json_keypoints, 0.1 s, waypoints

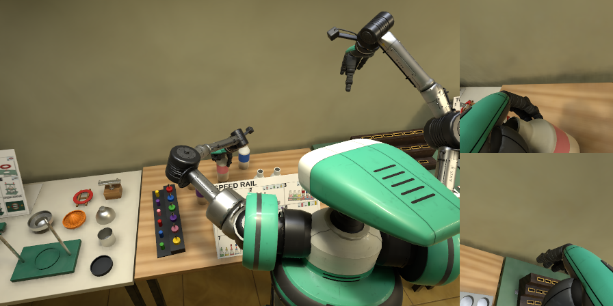R 497 -57 606, -1 0 -100, 100 -9 0, 96, tips 15 -12 123, 21 106 124, 4 106 125, -13 107 122, -28 104 102. L 566 366 140, 1 0 -100, -53 -85 0, 48, tips 15 -15 124, 24 -77 125, 6 -78 125, -10 -40 60, -21 -40 54. Base. Camera -404 235 1049, 75 7 -66, 10 -100 0
{"right": {"points": [497.6, -57.0, 725.6, 439.3, -52.1, 605.9, 554.8, -62.3, 605.4], "thumb": [14.9, -12.0, 123.1], "index": [21.1, 105.6, 124.2], "middle": [3.9, 106.3, 125.3], "ring": [-12.5, 106.7, 121.6], "little": [-28.1, 104.4, 102.2]}, "left": {"points": [565.5, 365.9, 259.8, 548.1, 337.1, 139.8, 584.2, 394.5, 139.9], "thumb": [15.1, -14.8, 124.3], "index": [24.5, -77.1, 125.3], "middle": [6.5, -78.2, 125.0], "ring": [-9.6, -40.2, 60.2], "little": [-20.9, -39.9, 54.1]}, "base": [0.0, 0.0, 0.000]}

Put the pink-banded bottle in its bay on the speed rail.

{"right": {"points": [497.2, -57.0, 726.0, 439.1, -52.9, 606.1, 554.8, -62.0, 605.9]}, "left": {"points": [524.1, 324.9, 295.6, 509.6, 301.7, 175.7, 538.9, 346.7, 175.6], "thumb": [17.0, -40.0, 119.2], "index": [22.9, -64.0, 123.3], "middle": [6.1, -64.8, 121.4], "ring": [-9.7, -40.2, 58.4], "little": [-20.3, -39.9, 54.0]}, "base": [-0.1, 0.5, 0.000]}
